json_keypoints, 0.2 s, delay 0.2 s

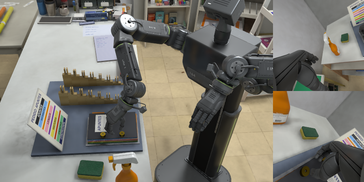R 575 -81 83, -1 0 -100, 98 -17 -1, 27, tips 13 19 104, 20 59 105, 5 59 105, -8 34 55, -18 33 50. L 443 223 306, 0 0 -100, -100 0 0, 81, tips 13 10 103, 18 -89 104, 3 -90 105, -11 -90 102, -24 -88 86. Base. Camera 1038 564 990, -50 -56 -66, -75 66 1
{"right": {"points": [575.7, -80.6, 203.1, 551.7, -76.6, 83.3, 597.9, -84.8, 83.0], "thumb": [12.6, 19.5, 104.2], "index": [20.1, 58.7, 105.1], "middle": [5.2, 59.2, 105.3], "ring": [-8.3, 34.1, 55.4], "little": [-18.0, 32.9, 49.8]}, "left": {"points": [443.5, 223.3, 425.7, 393.0, 223.1, 305.8, 493.6, 223.2, 305.6], "thumb": [12.6, 10.3, 103.3], "index": [17.8, -89.0, 104.3], "middle": [3.4, -89.5, 105.2], "ring": [-10.6, -90.1, 102.1], "little": [-23.7, -87.9, 85.7]}, "base": [0.0, 0.0, 0.000]}

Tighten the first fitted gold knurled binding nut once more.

{"right": {"points": [617.2, -116.2, 199.2, 594.1, -118.6, 79.2, 640.9, -113.4, 79.3], "thumb": [12.8, 19.7, 104.2], "index": [19.9, 58.6, 104.8], "middle": [5.2, 60.0, 105.0], "little": [-17.8, 32.9, 49.9]}, "left": {"points": [443.8, 222.5, 425.8, 393.2, 222.3, 306.0, 493.8, 222.4, 305.7]}}
